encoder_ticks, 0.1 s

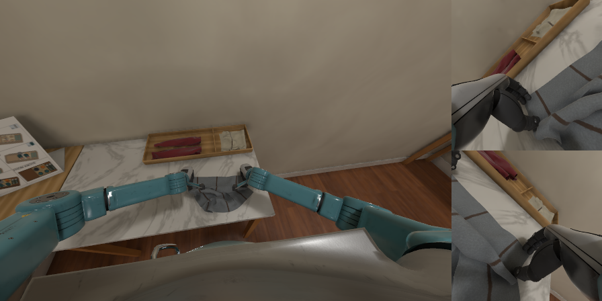R joints 23 28 -60 90 1 -60 64, 422 -144 856, -4 0 -100, 100 -2 -4, 41, tips 15 19 125, 21 75 125, 4 75 125. L joints 47 27 -93 84 11 -57 87, 441 117 856, -4 0 -100, -100 0 4, 40, tips 15 -19 124, 21 -74 125, 4 -74 125. Torso joints 485. Base. Camera 97 -10 1534, 60 -8 -79, -13 -99 0
2314,2362,1360,3072,2064,1361,2778,41,15,19,125,21,75,125,4,75,125,2585,2353,990,3006,2177,1395,3034,40,15,-19,124,21,-74,125,4,-74,125,485,0,0,2048

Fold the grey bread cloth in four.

2296,2339,1374,3065,2014,1338,2829,40,15,19,125,21,75,125,4,76,125,2575,2355,991,3005,2149,1400,3049,41,15,-19,124,21,-76,126,4,-75,126,485,0,0,2048
